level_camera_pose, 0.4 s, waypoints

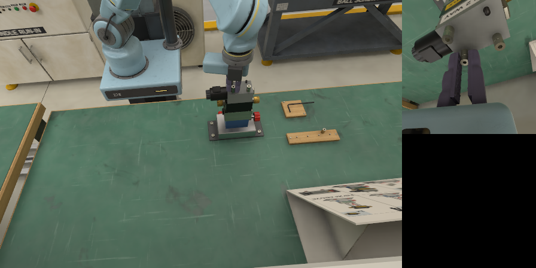R 64 437 436, 1 100 -1, 98 -1 -21, 9. Base. Camera 654, -5 83 56, 100 5 0
R516609359501600499598499479009 B500500500

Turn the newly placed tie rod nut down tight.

R516610358501600500539499408000
